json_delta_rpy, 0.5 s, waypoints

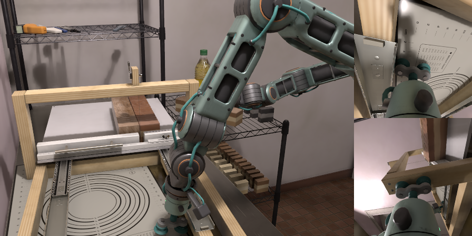R 594 187 200, 67 74 -1, 3 -4 -100, 0. L 458 567 21, 18 4 -98, 68 72 16, 40. Camera 118 1100 537, 48 -80 -36, -86 -52 0

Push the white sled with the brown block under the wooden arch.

{"right": {"position": {"x": -1.7, "y": -0.2, "z": -3.7}, "rotation": {"roll": 1.0, "pitch": 1.2, "yaw": 0.6}}, "left": {"position": {"x": -15.6, "y": -16.5, "z": 0.5}, "rotation": {"roll": -0.1, "pitch": 0.1, "yaw": 0.0}}}
